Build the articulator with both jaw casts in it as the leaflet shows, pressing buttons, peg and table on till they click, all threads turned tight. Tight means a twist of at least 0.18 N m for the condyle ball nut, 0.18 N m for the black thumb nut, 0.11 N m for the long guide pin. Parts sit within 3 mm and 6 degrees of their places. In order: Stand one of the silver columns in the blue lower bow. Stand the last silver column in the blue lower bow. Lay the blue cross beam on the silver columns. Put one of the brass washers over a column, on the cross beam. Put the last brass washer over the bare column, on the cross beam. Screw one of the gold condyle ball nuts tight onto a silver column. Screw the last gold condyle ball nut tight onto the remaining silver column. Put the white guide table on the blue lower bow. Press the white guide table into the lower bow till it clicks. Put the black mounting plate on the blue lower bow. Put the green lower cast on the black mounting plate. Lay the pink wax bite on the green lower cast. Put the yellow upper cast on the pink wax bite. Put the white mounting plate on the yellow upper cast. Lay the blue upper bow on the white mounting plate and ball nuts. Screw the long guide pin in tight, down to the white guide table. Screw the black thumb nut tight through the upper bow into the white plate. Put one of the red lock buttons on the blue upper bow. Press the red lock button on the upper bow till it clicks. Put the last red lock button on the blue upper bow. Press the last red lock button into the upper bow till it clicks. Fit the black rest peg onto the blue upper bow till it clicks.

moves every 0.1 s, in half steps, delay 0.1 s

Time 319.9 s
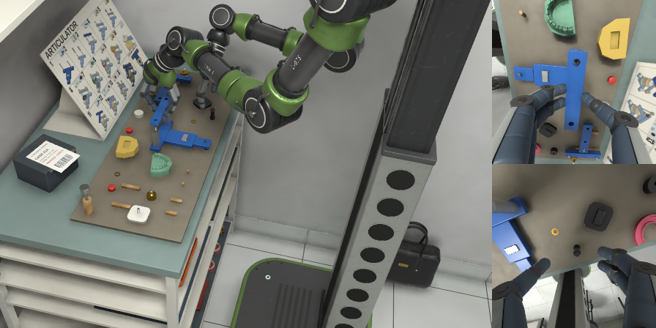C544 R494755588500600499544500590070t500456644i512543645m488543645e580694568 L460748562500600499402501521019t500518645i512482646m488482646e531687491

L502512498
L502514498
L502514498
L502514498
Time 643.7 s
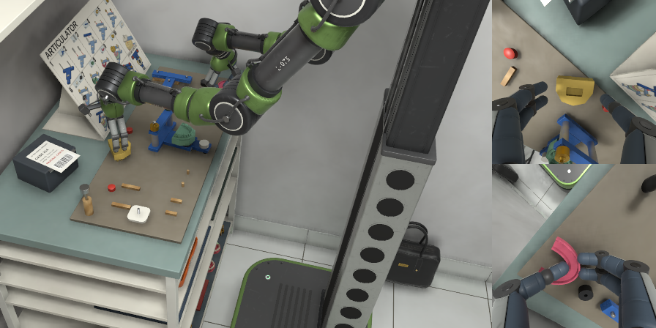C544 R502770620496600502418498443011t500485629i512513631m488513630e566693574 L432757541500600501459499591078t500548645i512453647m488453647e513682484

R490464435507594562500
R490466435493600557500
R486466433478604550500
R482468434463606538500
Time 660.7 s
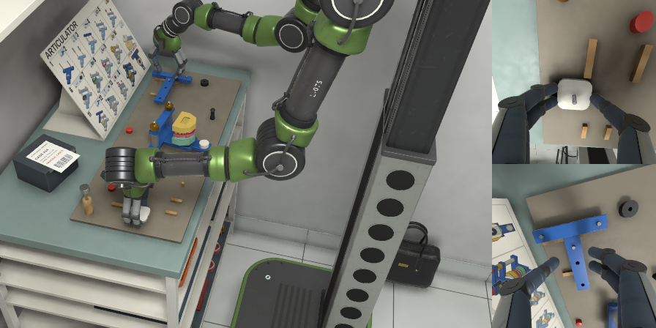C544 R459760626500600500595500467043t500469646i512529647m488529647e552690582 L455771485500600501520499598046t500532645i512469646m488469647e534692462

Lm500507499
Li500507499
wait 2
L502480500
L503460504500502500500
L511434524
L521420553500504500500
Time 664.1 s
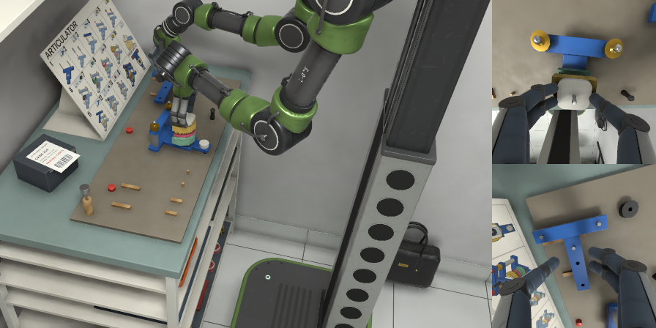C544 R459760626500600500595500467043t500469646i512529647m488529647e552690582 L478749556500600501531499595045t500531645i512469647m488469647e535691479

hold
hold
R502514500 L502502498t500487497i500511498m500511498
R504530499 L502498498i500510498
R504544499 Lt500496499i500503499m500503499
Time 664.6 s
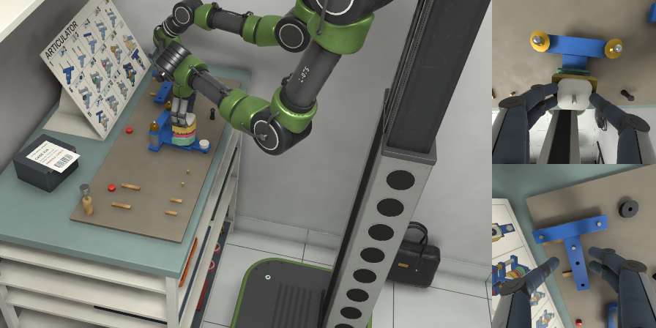C544 R459760626500600500595500467043t500469646i512529647m488529647e552690582 L478749556500600501531499595045t500531645i512469646m488469646e535691479

R504550499 Lt500501500i500499500m500499500
R504544499 Lt500503500i500497500m500497500
R504534499t500504500i500495499m500496500 L502496498t500504500i500496500m500496500
Rt500505500i500494500m500495500 L502482498
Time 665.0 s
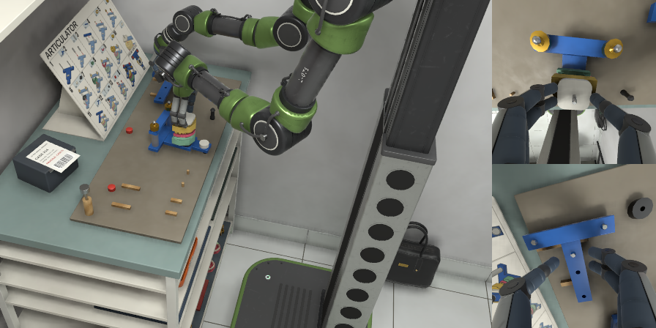C544 R459768627500600500595500467043t500469646i512529647m488529647e550689583 L478749557500600501531499595048t500533645i512468646m488468646e535691479

Rt500505500i500494500m500495500 L502466498t500496500i500504500m500504500
Rt500505500i500495500m500495500 L499454494500498500500i500504500m500504500
Rt500505500i500494500m500495500 L491452486500496500500t500494499i500505499
R502498498t500505500i500494500m500495500 L474456463500490500500t500498500i500503500m500502500
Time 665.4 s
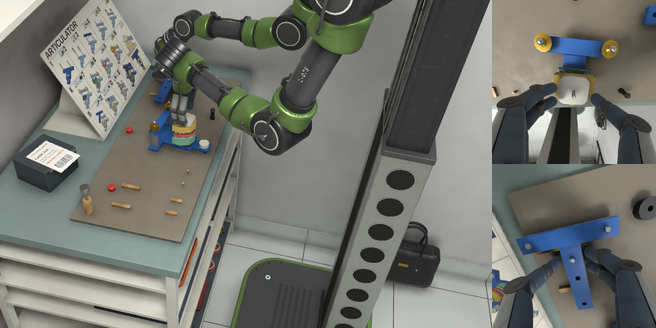C544 R459770627500600500595500467032t500475645i512523647m488524647e550689583 L478745556500600502531499595047t500532645i512468646m488468646e535691479

Rt500499500i500495500m500500499 L452460436500486500500t500496500i500504500m500505500
Rt500502499i500499499m500499499 L427466405500478500500t500496501i500504501
Rt500510497i500494498m500493498 L408472382498472500500i500504500m500505500
Rt500519493i500488495m500487496 L397480368498466500500t500499500i500501500m500501500
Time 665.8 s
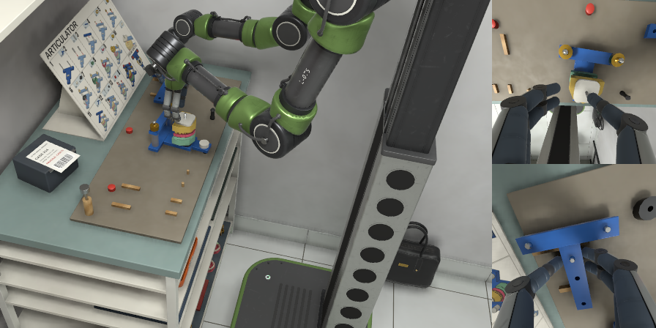C544 R459770627500600500595500467028t500476646i512519647m488523646e550689583 L472738549500600502524498597038t500528645i512472646m488472646e535691476

Rt500523491i500484494m500483495 L394486363498462500500t500491498i500507499m500507499
Ri500483494 L393492361498460500500t500498500i500503500m500502500
Rt500520492 L393498361498460500500t500493498i500505499m500505499
L393504361498460500500t500503501i500499501m500499501
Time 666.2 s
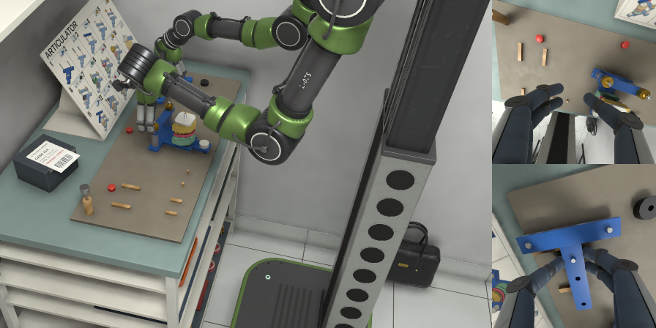C544 R459770627500600500595500467024t500479645i512519646m488522646e550689583 L455736528500600501505499600027t500522645i512477646m488477646e532691472

Rm500483494 L393510361498462500500
L394518365498464500500
L399524370498468500500
L413530385498474502500
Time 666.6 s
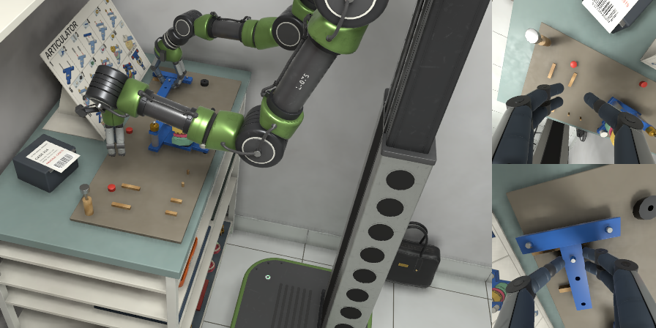C544 R459770627500600500595500467024t500479645i512519647m488521646e550689583 L438737506500600501483499599030t500524645i512476647m488477647e525689468

L429530403498480502500
L448528429498486502500
L463522450498490500500
hold
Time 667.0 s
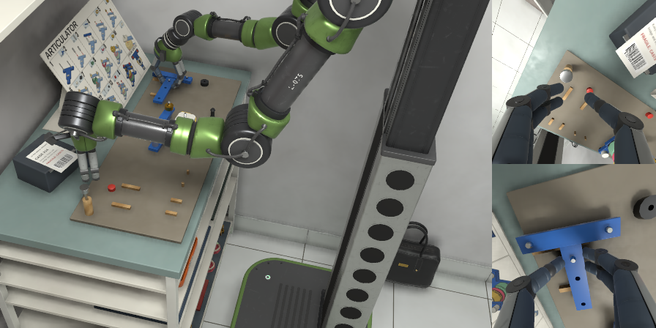C544 R459770627500600500595500467024t500479645i512519647m488521646e550689583 L425742490500600500471500596031t500525646i512476647m488476647e517687465

L491506488
hold
hold
hold
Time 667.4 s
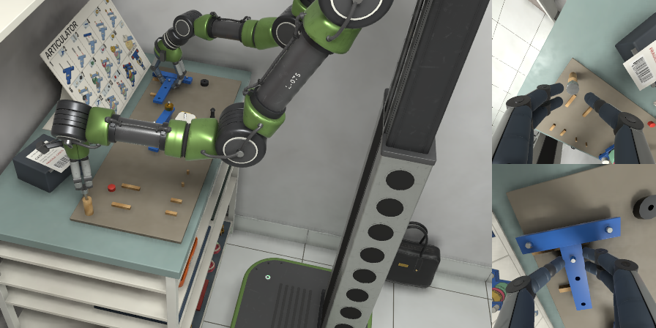C544 R459770627500600500595500467024t500479645i512519647m488521646e550689583 L423744486500600500469500595031t500525646i512476647m488476647e515686464

R504478497500496500500
R504454489500488500500
R507424466500470500500
R513402434500452500500
R516394403500432500500
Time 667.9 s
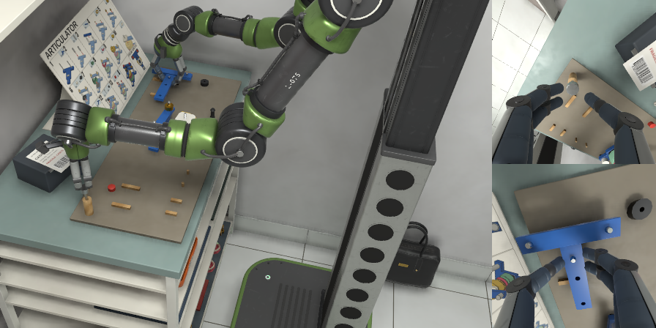C544 R460765625500600500596500473024t500479645i512519647m488521646e552690582 L422744486500600500469500595031t500525646i512476647m488476647e515686464

R522396379498416500500 L504498497
R525406366498406500500
R526414358498400500500
R526426352498398500500
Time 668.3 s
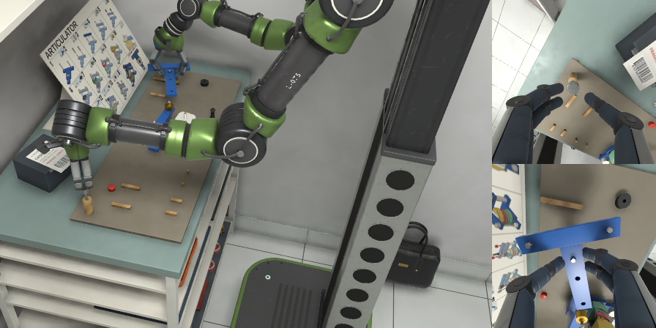C544 R463749609500600500599500513024t500479645i512519647m488521646e560692577 L423744486500600500469500595031t500525646i512476647m488476647e515686464

R527438347498398500500
R528452341498400500500
R528468341498406500500
R526486352498420500500
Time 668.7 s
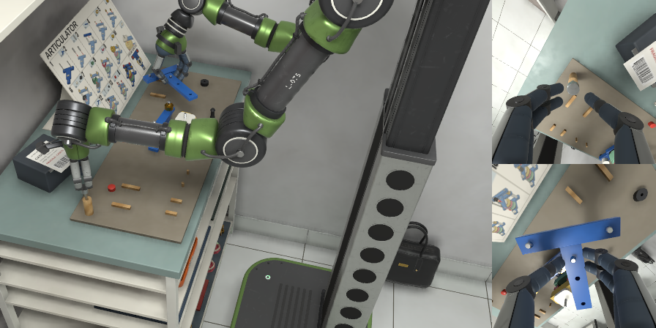C544 R466739585500600500578500563024t500479645i512519647m488521646e563693573 L423744486500600500469500595031t500525646i512476647m488476647e515686464

R524502368498436500500
R520516400498454498500
R514520430498470498500
R510516461
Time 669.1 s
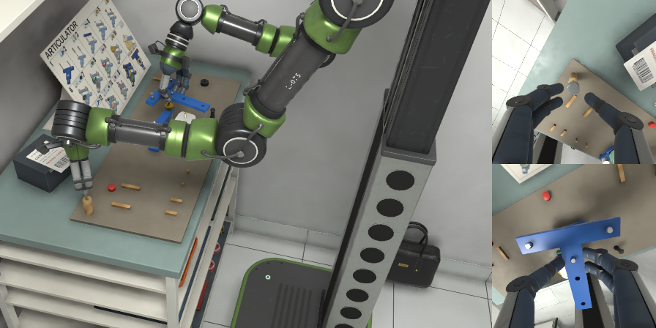C544 R470738564500600500548500588024t500479645i512519647m488521646e564693570 L423744486500600500469500595031t500525646i512476647m488476647e515686464

R506508480500492500500
hold
hold
R502498500
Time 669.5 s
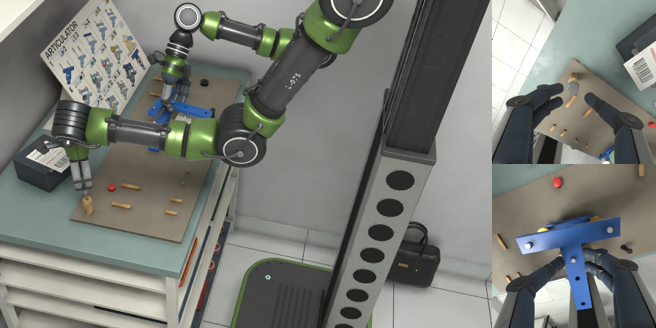C544 R471740559500600500542500591024t500479645i512519647m488521646e564693570 L422744486500600500469500595031t500525646i512476647m488476647e515686464

hold
Ri500482493
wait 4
R504496501
hold
hold
R502498502
hold
hold
R500500500
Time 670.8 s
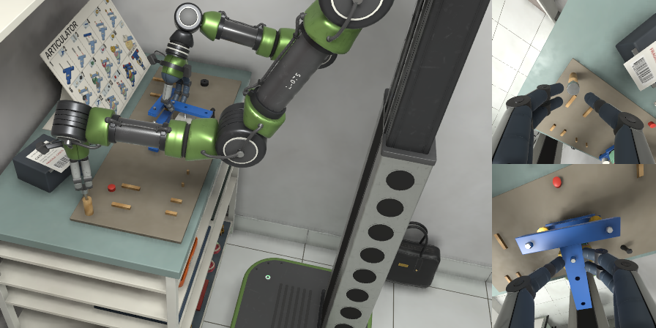C544 R471740559500600500541500591024t500479645i512519646m488521646e564693570 L423744486500600500469500595031t500525646i512476647m488476647e515686464

R498502500502498500500
R498506502
R498508502
R500510502502498500500
R500512500
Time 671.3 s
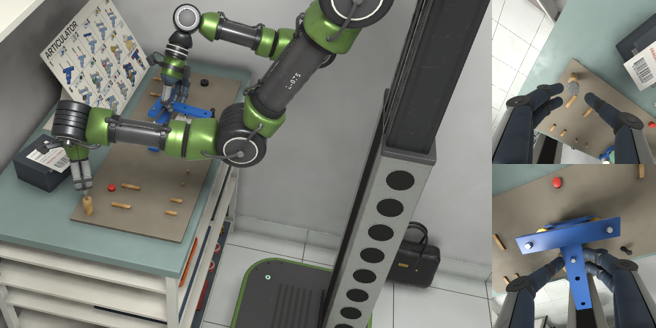C544 R471741559500600501541499591024t500479645i512519646m488521646e564693570 L423744486500600500469500595031t500525646i512476647m488476647e515686464

R502512500
R502512500
R502512500
R502512500
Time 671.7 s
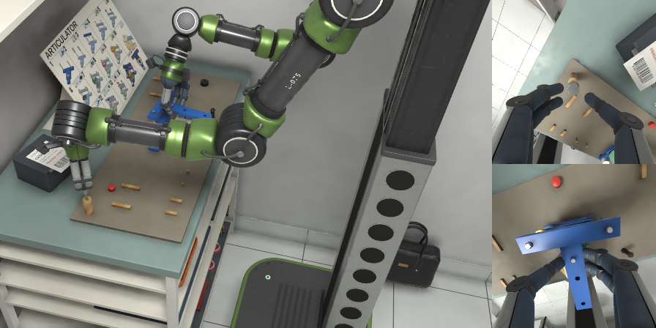C544 R470743559501600501540498592024t500479645i512519646m488521646e564693570 L423744486500600500469500595031t500525646i512476647m488476647e515686464

R502512500
R502512502
R504512501
R504512501
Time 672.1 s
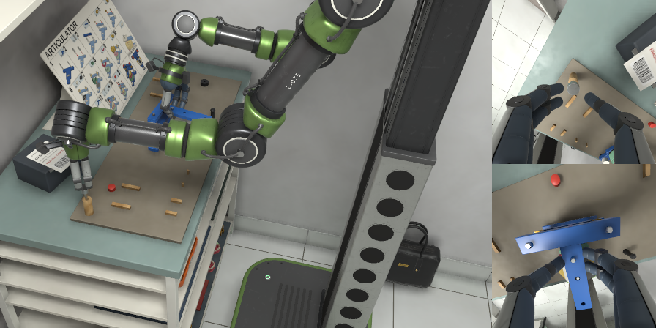C544 R470746559501600501540498592024t500479645i512519646m488521646e564693570 L423744486500600500469500595031t500525646i512476647m488476647e515686464

R502510500
R502504500
hold
hold
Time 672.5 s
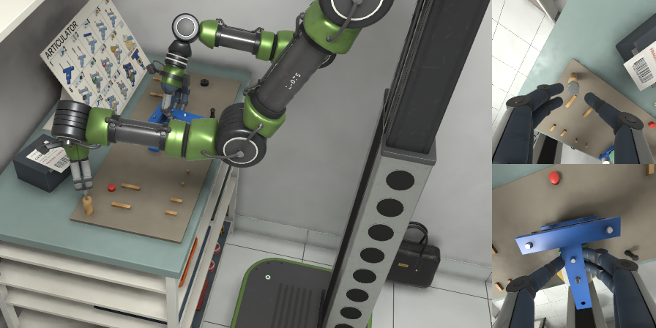C544 R470748559501600501540498592024t500479645i512519646m488521646e564693570 L423744486500600500469500595031t500525646i512476647m488476647e515686464

R502500500t500510497i500491497m500491498 L502510502
Rt500499500i500499500m500499500 L505522503
Rt500499500i500501500m500501500 L505532503
R502498500 L505536503
